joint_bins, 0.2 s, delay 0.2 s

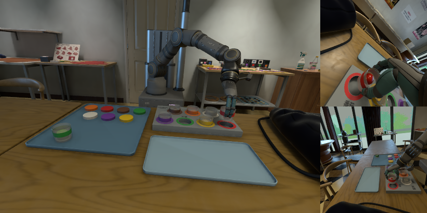R joints -46 37 -3 74 -38 53 77, 518 322 83, 0 -1 -100, 97 -24 0, 45, tips 13 10 105, 20 68 105, 6 68 105. Torso joints 396. Base. Camera 1076 102 299, -93 -6 -36, -9 100 4

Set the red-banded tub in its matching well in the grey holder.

128 128 128 128 128 128 128 97 128 128 128 128 128 128 128 128 128 128 128 128 128
